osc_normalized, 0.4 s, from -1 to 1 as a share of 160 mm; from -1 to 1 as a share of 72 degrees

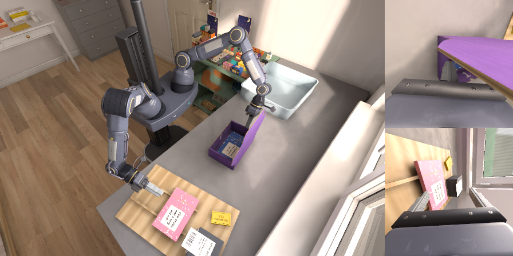R 443 -488 131, 90 17 -40, 41 -1 91, 100. L 569 116 90, 0 -50 -86, -1 -86 50, 0. Base. Camera 773 -610 953, -41 47 -78, 79 61 -5

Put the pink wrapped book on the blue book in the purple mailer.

[-0.055, -0.062, -0.023, -0.031, -0.037, -0.028, -0.82, 0.000, 0.000, 0.000, 0.000, 0.000, 0.000, 1.00, 0.000, 0.000, 0.000]
